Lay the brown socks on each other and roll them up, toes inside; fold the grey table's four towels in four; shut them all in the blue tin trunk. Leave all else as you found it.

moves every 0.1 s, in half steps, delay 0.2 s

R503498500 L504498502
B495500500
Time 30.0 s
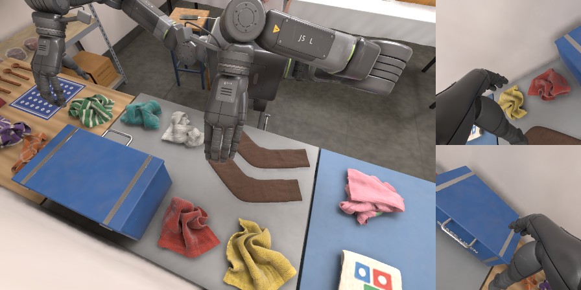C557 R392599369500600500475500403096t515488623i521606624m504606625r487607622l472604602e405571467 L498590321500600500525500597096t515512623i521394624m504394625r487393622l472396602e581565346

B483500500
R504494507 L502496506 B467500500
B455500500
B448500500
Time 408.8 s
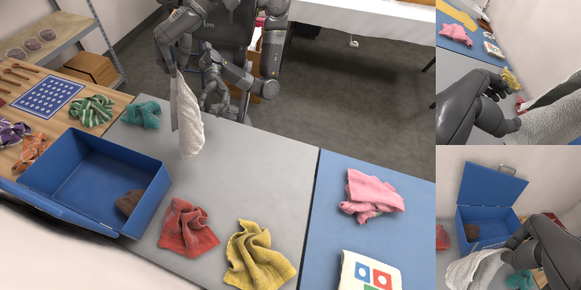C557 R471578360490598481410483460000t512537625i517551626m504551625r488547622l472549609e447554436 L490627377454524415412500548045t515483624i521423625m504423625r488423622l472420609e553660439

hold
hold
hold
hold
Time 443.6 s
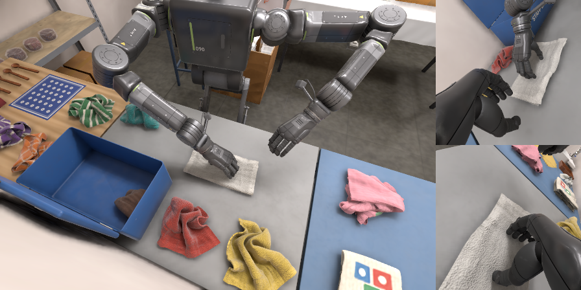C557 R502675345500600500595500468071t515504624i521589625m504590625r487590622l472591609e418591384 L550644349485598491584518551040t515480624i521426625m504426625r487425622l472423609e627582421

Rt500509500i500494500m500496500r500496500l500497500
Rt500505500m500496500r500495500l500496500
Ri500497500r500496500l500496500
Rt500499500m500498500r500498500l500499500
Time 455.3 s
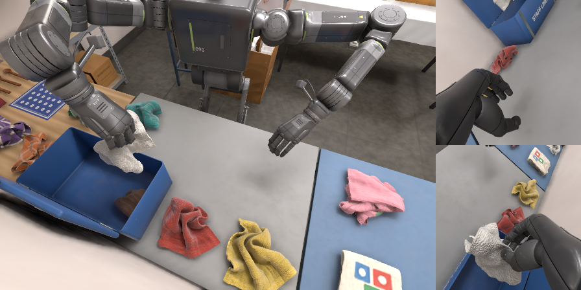C557 R432600329471595513587532462003t515542623i520561626m504559624r488553622l472555609e398558400 L550644349485598491584518551040t515480624i521426625m504426625r487425622l472423609e627582421

R456496495501500504500
hold
hold
hold
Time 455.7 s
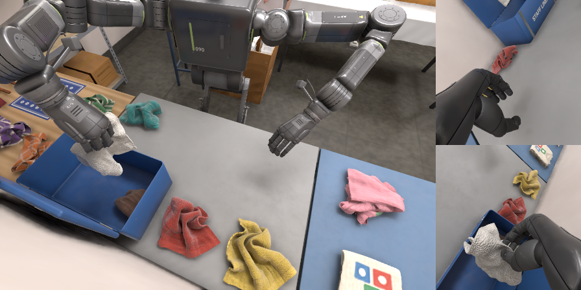C557 R423599327468594514586535463003t515542623i520561626m504559624r488553622l472555609e398558400 L550644349485598491584518551040t515480624i521426625m504426625r487425622l472423609e627582421

hold
R493498501
R470496496501502502500
R445496492502502506500
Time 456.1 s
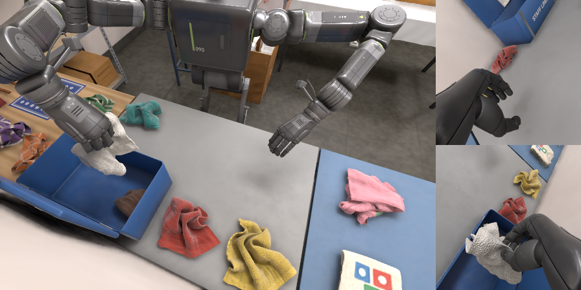C557 R423600327468594514586535463003t515542623i520561626m504559624r488553622l472555609e399558400 L550644349485598491584518551040t515480624i521426625m504426625r487425622l472423609e627582421

R431496491504502507500
R428496490504500507500
R431498493504500507500
R431504496502500509500
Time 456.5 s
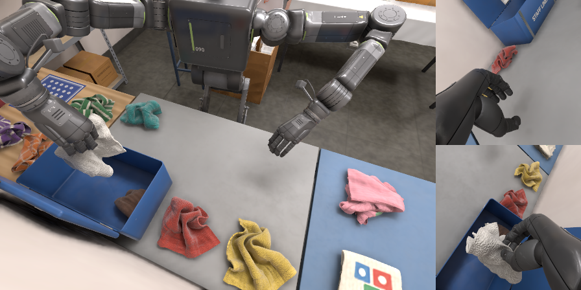C557 R412599325465592516584539462003t515542623i520561626m504559624r488553622l472555609e400560398 L550644349485598491584518551040t515480624i521426625m504426625r487425622l472423609e627582421

R435508501503500510500
R437514507506500513500
R441520511506500516500
R442526516506500516500
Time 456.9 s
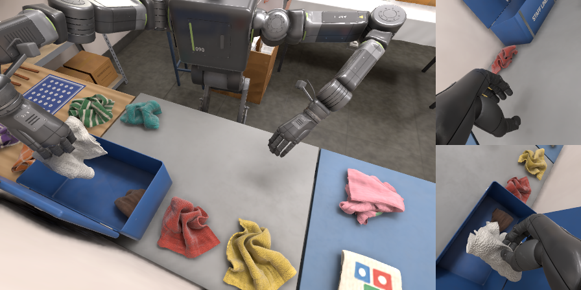C557 R399600324460590518582544464003t515541623i520560626m504559624r488553622l472555609e403563395 L550644349485598491584518551040t515480624i521426625m504426625r487425622l472423609e627582421

R443528517506500516500
R449532517507500515500e488506505
R456534517507500515500
R464536513506500513500
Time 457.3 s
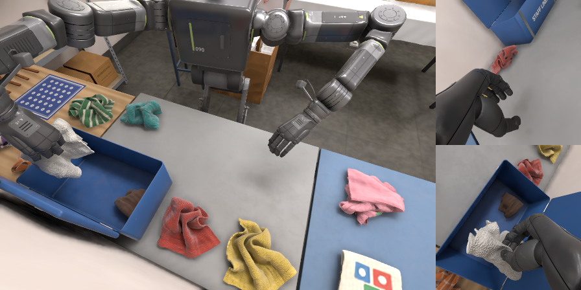C557 R386607327449583523576556466003t515541623i520560626m504558624r488553622l472555609e401566395 L550644349485598491584518551040t515480624i521426625m504426625r487425622l472423609e627582421

R471540509503500510500
R478542508502500509500
R485544507502500509500
R491544505502500506500
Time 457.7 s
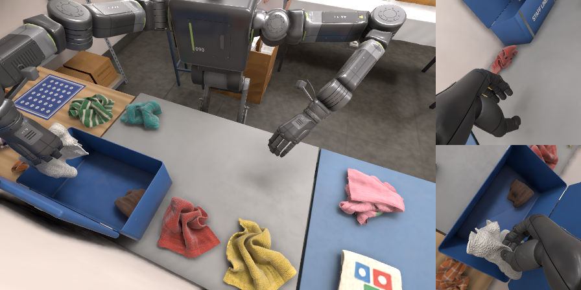C557 R380614329443578526572562468003t515541623i520560625m504558624r488553622l472555609e399567396 L550644349485598491584518551040t515480624i521426625m504426625r487425622l472423609e627582421

R493544504502500506500
R494546505502500506500
R494548505502500506500
R493546504501500504500
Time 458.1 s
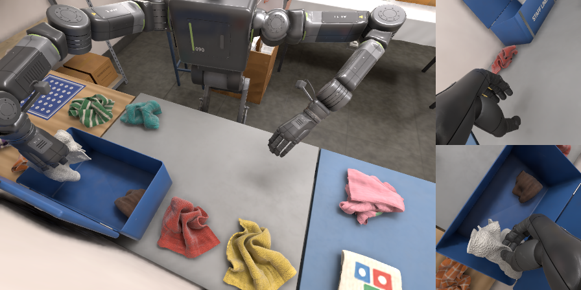C557 R378624330439575527568567469003t515541623i520560625m504558624r488553622l472555609e395572397 L550644349485598491584518551040t515480624i521426625m504426625r487425622l472423609e627582421

R494542502501500504500e500514494
R495540504501500504500
R497534503501500504500
R495528504
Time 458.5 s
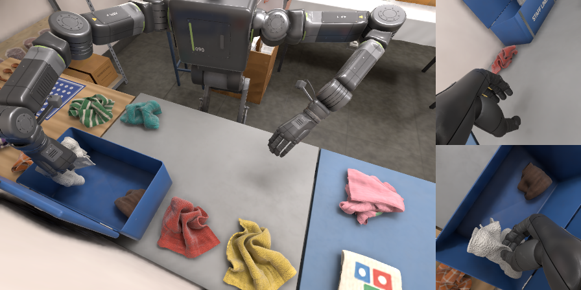C557 R377634330437572528566569470003t515541623i520560625m504558624r488553622l472555609e395575396 L550644349485598491584518551040t515480624i521426625m504426625r487425622l472423609e627582421

R497520503501500502500
R497510503
hold
hold
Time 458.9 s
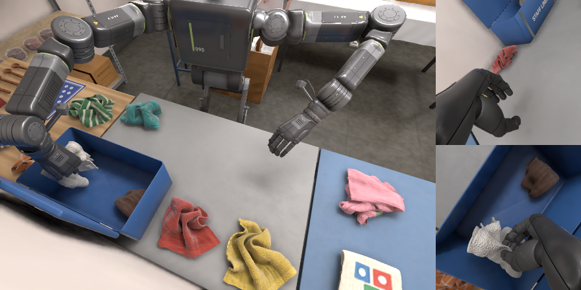C557 R376638330436571529565570471003t515541623i520560625m504558624r488553622l472555609e395578396 L550644349485598491584518551040t515480624i521426625m504426625r487425622l472423609e627582421

hold
hold
hold
hold
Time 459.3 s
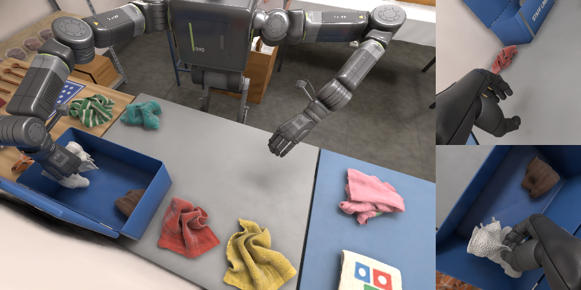C557 R376638330436571529565570471003t515541623i520560625m504558624r488553622l472555609e395578396 L550644349485598491584518551040t515480624i521426625m504426625r487425622l472423609e627582421

hold
hold
hold
hold
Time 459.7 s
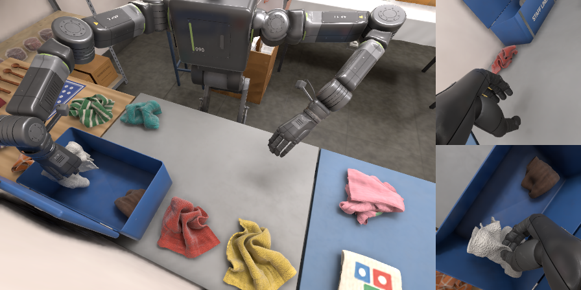C557 R376638330436571529565570471003t515541623i520560625m504558624r488553622l472555609e395578396 L550644349485598491584518551040t515480624i521426625m504426625r487425622l472423609e627582421

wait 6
R497502503
R495506504
R491512505
R487518506501498502500
R485522507
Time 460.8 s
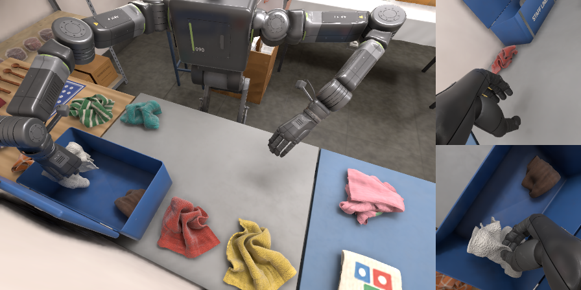C557 R376639330436571529565570471003t515541623i520560625m504558624r488553622l472555609e395578396 L550644349485598491584518551040t515480624i521426625m504426625r487425622l472423609e627582421

R485522507
R487522506
R487522506499498498500
R490522503
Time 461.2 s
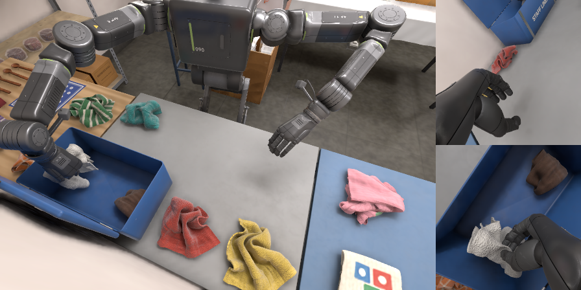C557 R373644331435570529565571472003t515541623i520560625m504558624r488553622l472555609e394581396 L550644349485598491584518551040t515480624i521426625m504426625r487425622l472423609e627582421

R496520501498498501500
R506520498
R515518495
R519516494
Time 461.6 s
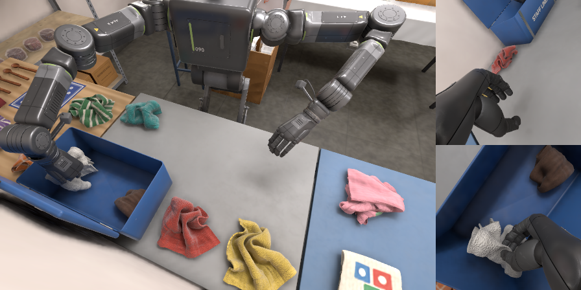C557 R372649331435571528565571472003t515541623i520560625m504558624r488553622l472555609e393583396 L550644349485598491584518551040t515480624i521426625m504426625r487425622l472423609e627582421

R519516494
R519518494
R519520494
R519518494e516508488
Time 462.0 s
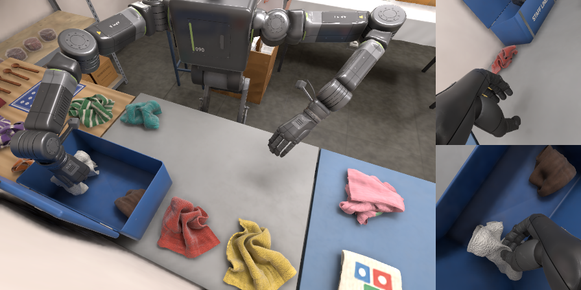C557 R376653329435571528565571472003t515541623i520560625m504558624r488553622l472555609e395586394 L550644349485598491584518551040t515480624i521426625m504426625r487425622l472423609e627582421

R517518496e515508490
R517520496e515510490
R519522494
R518522493
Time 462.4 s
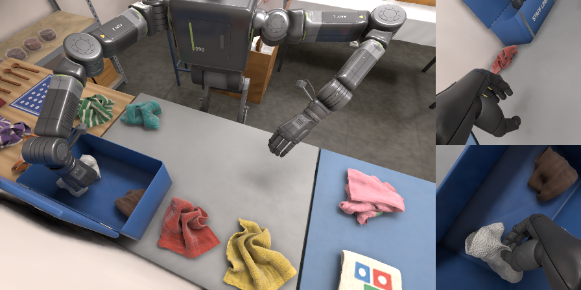C557 R379657328435570528565571472003t515541623i520560625m504558624r488553622l472555609e398588393 L550644349485598491584518551040t515480624i521426625m504426625r487425622l472423609e627582421

R518520493
R519520494499500498500
R519516494499500496500
R520512493498500494500
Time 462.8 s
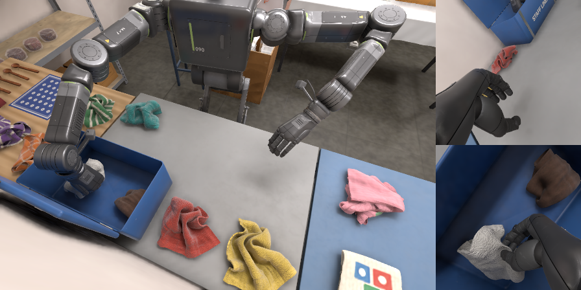C557 R383662326435571528565571472003t515541623i520560625m504558624r488553622l472555609e401591391 L550644349485598491584518551040t515480624i521426625m504426625r487425622l472423609e627582421

R520510493496500493500
R520508493496500493500
R519506494496500493500
R515502495498500494500
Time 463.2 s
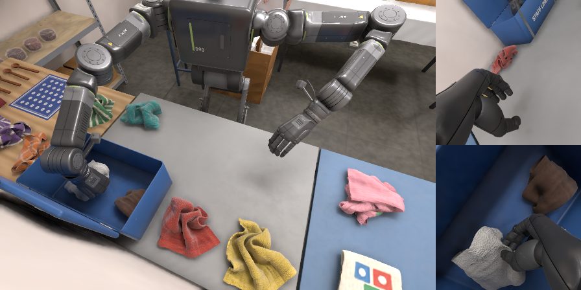C557 R388665325438574527568567471003t515541623i520560625m504558624r488553622l472555609e404594390 L550644349485598491584518551040t515480624i521426625m504426625r487425622l472423609e627582421

R510500499499500496500
R504500502
R500500503499500498500
hold
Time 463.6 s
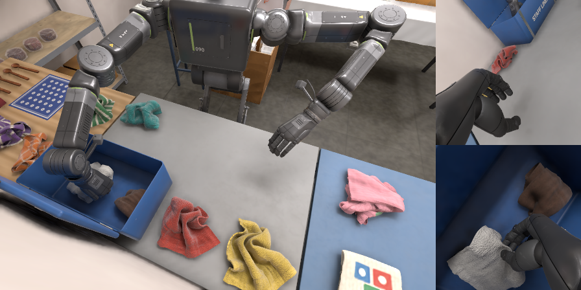C557 R391666323441576526570565470003t515541623i520560625m504558624r488553622l472555609e405595389 L550644349485598491584518551040t515480624i521426625m504426625r487425622l472423609e627582421

hold
hold
hold
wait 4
R501498502499500498500
